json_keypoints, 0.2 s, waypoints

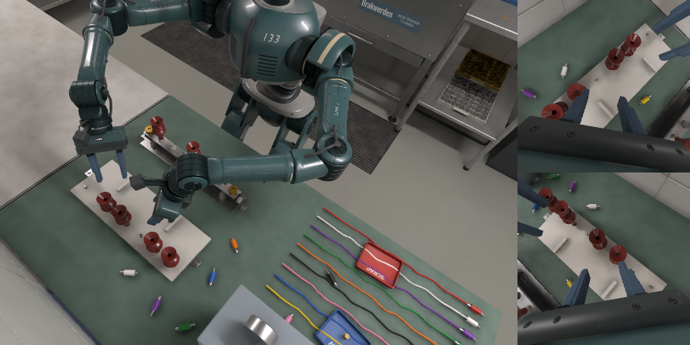R 621 -55 133, 31 40 -87, 80 -60 1, 50. L 617 108 135, 30 -40 -87, -81 -58 0, 50. Base. Camera 780 478 834, -49 -29 -82, -61 78 9
{"right": {"points": [584.3, -102.2, 237.0, 593.1, -33.8, 132.8, 648.9, -75.7, 133.4]}, "left": {"points": [581.8, 156.7, 238.7, 588.9, 87.8, 134.7, 645.6, 128.5, 135.0]}, "base": [0.0, 0.0, 0.000]}

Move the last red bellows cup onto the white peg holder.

{"right": {"points": [535.9, -116.0, 249.6, 544.1, -46.9, 145.7, 599.9, -88.8, 145.7]}, "left": {"points": [535.2, 139.5, 250.0, 538.9, 70.0, 146.1, 597.4, 108.2, 146.2]}, "base": [-0.1, 0.1, 0.000]}
